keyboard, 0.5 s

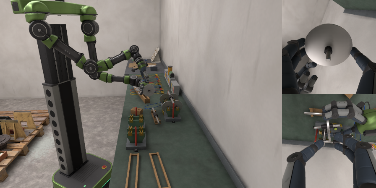R 37 410 1417, 32 94 9, -27 0 96, 22, tips 0 -20 146, 12 19 147, -12 19 147. L 51 496 1427, 27 0 -96, 90 34 26, 93, tips 0 54 145, 12 -56 147, -12 -55 147. Base. Camera 1600, -1 35 94, 100 2 0

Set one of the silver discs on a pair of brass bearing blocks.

R> d10 f34 w4 L> x15 thumb 0 4 2 index 0 -3 1 middle 0 -3 0
